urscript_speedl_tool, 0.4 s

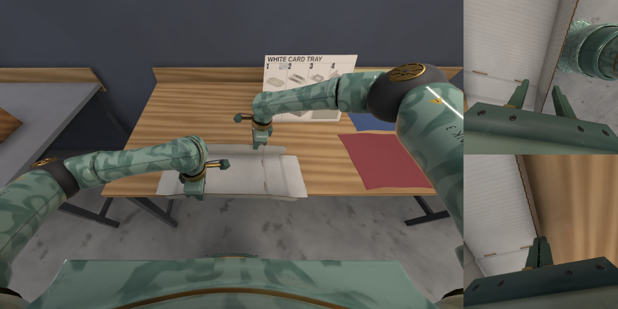R 100 507 409, -2 100 2, 2 -2 100, 2. L -103 497 210, -1 100 0, -1 0 -100, 47. Base. Head 0 54. Camera 571, 0 81 58, 100 0 0

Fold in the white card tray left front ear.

speedl(in_tool([-0.003, -0.031, 0.004, -0.54, 0.00, 0.00]), a=5) # right
rq_move(255) # right
speedl(in_tool([-0.055, 0.022, -0.047, 0.01, 0.00, 0.02]), a=5) # left
rq_move(187) # left
set_base([0.000, 0.000, 0.000])
set_head([0.00, 0.00])
